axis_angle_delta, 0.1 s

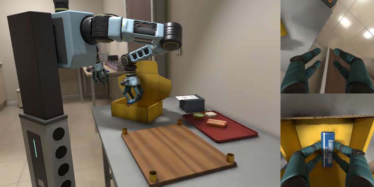R 327 -176 92, 9 -3 -100, -2 100 -3, 27, tips 19 -20 130, 19 23 130, -19 22 131, -19 -21 131. L 416 160 145, 20 -11 -97, 3 99 -11, 32, tips 19 24 131, 19 -24 131, -19 -24 131, -19 24 131. Base. Camera -570 -871 401, 79 57 -24, 58 -81 -4

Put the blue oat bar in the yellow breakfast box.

right position: 0.1 0.6 -5.8; rotation: 0.12 0.98 0.17 3.0; gripper: 1.2; thumb: 0.0 0.7 -0.2; index: 0.0 -1.1 -0.3; middle: 0.0 -1.3 -0.4; ring: 0.0 1.2 -0.3
left position: 0.4 0.2 0.1; rotation: 0.61 -0.77 0.18 0.5; gripper: 3.2; thumb: 0.0 0.0 0.0; index: 0.0 0.0 0.0; middle: 0.0 0.0 0.0; ring: 0.0 0.0 0.0
base: 0.0 0.0 0.0
